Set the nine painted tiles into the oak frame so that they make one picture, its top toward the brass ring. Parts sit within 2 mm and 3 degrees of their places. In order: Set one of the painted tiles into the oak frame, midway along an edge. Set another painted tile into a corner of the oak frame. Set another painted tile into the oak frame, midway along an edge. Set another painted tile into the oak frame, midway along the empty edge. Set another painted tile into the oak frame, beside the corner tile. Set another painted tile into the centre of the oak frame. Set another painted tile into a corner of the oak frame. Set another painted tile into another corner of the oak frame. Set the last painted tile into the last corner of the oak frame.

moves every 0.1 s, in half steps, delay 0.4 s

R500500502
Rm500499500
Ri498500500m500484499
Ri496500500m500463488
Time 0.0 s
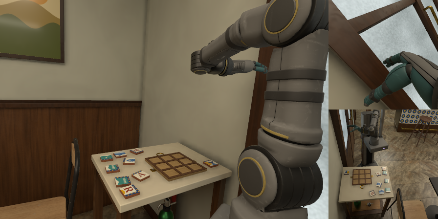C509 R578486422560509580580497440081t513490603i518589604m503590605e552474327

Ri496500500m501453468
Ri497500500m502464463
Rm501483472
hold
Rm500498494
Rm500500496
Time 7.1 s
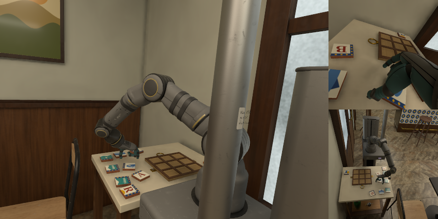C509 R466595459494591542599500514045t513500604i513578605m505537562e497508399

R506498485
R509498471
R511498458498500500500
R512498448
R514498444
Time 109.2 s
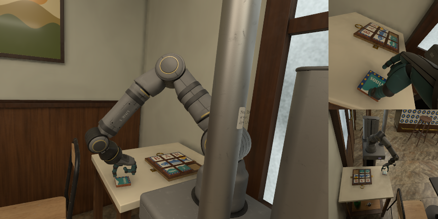C509 R469593415486592536593500536039t513504604i512574605m506536562e505495395

R501512506i501504500
R499520508t500497500i500503500
R499522510
R499522510
R499516508
R499508506
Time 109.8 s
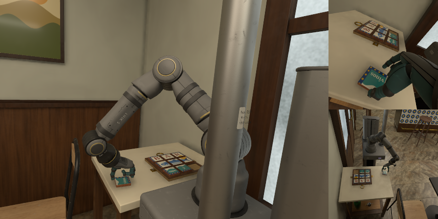C509 R468596414486593535593500536042t513502604i513577605m506536562e504497395

hold
hold
hold
Rt500505500i500495500
R500500500
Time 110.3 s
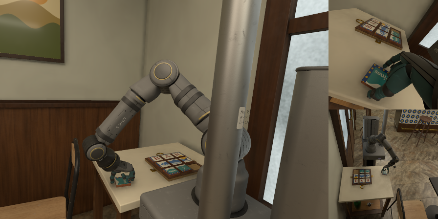C509 R468600415487593535593500536044t513501604i513578605m506536562e502499396

Rt500505500
Rt500504500i500495500
Rt500504500
Rt500504500i500499500
Rt500502500i500498500
Rt500506500i500493500m500500498
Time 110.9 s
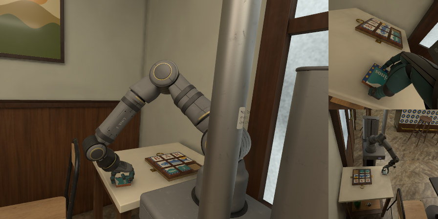C509 R468600415486593535593500536037t513506604i513573605m506536562e502500396

Rt501510500i501488500m500500497
hold
R502496502t501512499i501488499m500500497
R502490502m500500497
R506482503500502500500
R511470507500506500500m500500497
R524464513500512500500
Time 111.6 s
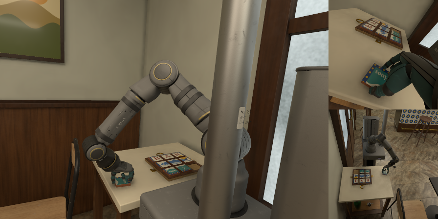C509 R468600415486593535593500536033t513508605i513571606m506536559e502500396

R539460520500520500500
R556464530500528500500m500500498
R569468538500536500500
R579474543500542500500
R584482545500544500500t500511499m500501499
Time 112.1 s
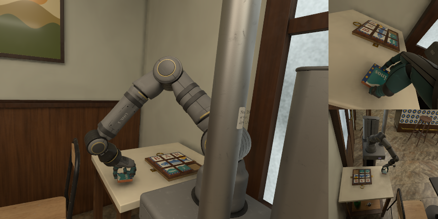C509 R470595417488592536595500532033t513508605i513570605m506536555e504497396

R586488544500544500500
R584494547500544498500
R584498547500544498500
R584500547500544500500
R584500547500544500500
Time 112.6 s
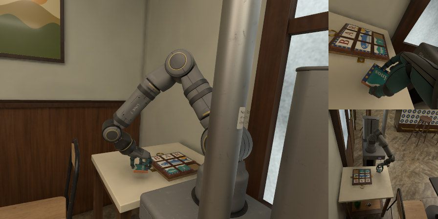C509 R486589425498592538600501504033t513508604i513570605m506537553e514490397

R584500547500544500500
R584498547500544500500
R584500547500544500500
R586498546500544500500
R584500547500544498500
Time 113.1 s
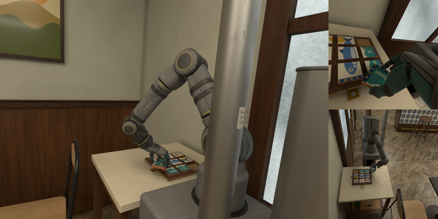C509 R505589435511593536596500470034t513507604i513570605m506537553e521489401

R584500547500542498500
R584504547500542500500
R582508545500542500500
R575514542502538500500
R562518535502532500500
